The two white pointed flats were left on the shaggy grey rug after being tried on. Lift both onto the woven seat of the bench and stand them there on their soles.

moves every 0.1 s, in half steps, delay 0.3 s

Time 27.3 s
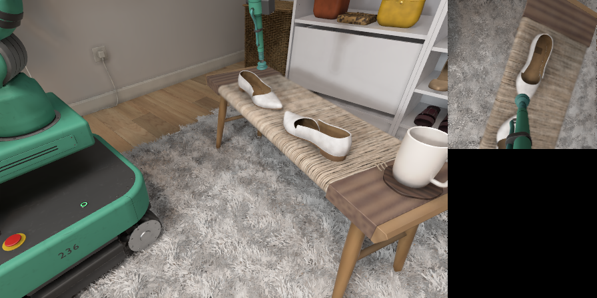C535 R526563450520596520559472576040e422462416

R492496499500500500500
hold
hold
hold
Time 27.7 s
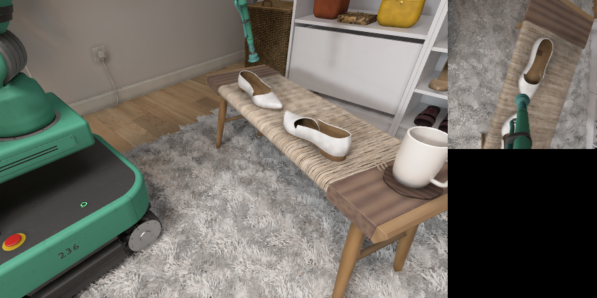C535 R522560449523596518559471575040e416458415

hold
hold
hold
hold
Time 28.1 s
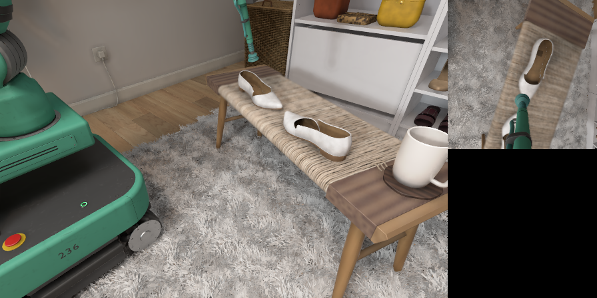C535 R522560449523596519559471575040e416458415

hold
hold
hold
hold
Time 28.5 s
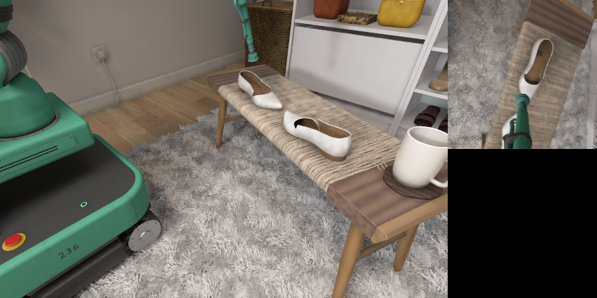C535 R522560449523596519559471575040e416458415

done
